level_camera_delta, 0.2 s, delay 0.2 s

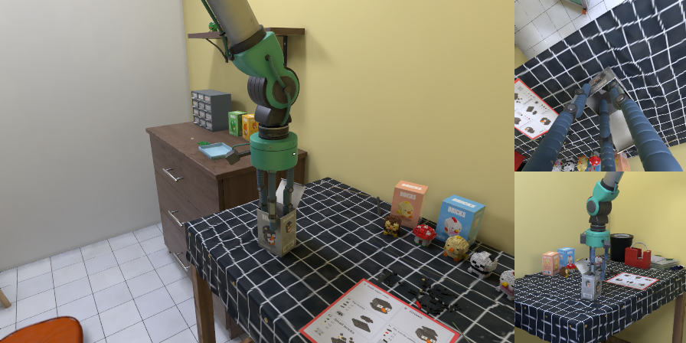R 38 373 637, 3 100 2, -77 1 64, 41. Camera 464, 0 37 93, 100 1 0

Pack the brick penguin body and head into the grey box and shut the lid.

R514422527483484492460
